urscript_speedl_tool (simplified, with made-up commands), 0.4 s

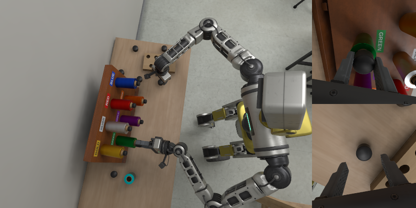R 25 1155 429, 0 100 0, -63 0 78, 60. L -86 1061 48, -94 31 14, -27 -93 25, 35. Base. Camera 1228, 0 97 23, 100 0 0

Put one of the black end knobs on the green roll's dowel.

right: speedl(in_tool([0.000, 0.000, 0.000, 0.00, 0.00, 0.00]), a=5)
right: rq_move(117)
left: speedl(in_tool([0.000, -0.001, -0.003, 0.00, 0.00, 0.00]), a=5)
left: rq_move(139)
set_base([0.000, 0.000, 0.000])
